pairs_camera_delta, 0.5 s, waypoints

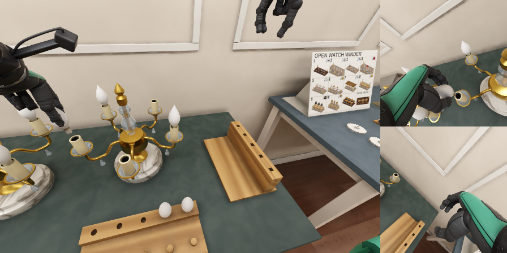R 202 -243 378, -5 76 65, -43 -60 67, 44, tips 15 17 124, 24 76 125, 6 76 125, -10 40 66, -21 39 60. L -320 -24 367, -1 74 67, 64 52 -57, 27, tips 15 -25 124, 24 -68 125, 6 -68 125, -10 -42 56, -22 -42 51. Base. Head -14 32. Camera 517, 4 -76 -65

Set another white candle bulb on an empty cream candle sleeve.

R: position x=+0 y=+0 z=+0 grip=+1 thumb thumb_x=+0 thumb_y=+0 thumb_z=+0 index index_x=+0 index_y=+1 index_z=+0 middle middle_x=+0 middle_y=+0 middle_z=+0 ring ring_x=+0 ring_y=+0 ring_z=+0 little little_x=+0 little_y=+0 little_z=+0 | L: position x=+2 y=+11 z=+10 rotation rx=-2.0 ry=+0.1 rz=-0.5 grip=-15 thumb thumb_x=+0 thumb_y=-14 thumb_z=-4 index index_x=-1 index_y=+7 index_z=-2 middle middle_x=+0 middle_y=+7 middle_z=-2 ring ring_x=+0 ring_y=-1 ring_z=-1 little little_x=+0 little_y=+0 little_z=-1 | base forward=+0 left=+0 turn_left=+0.0
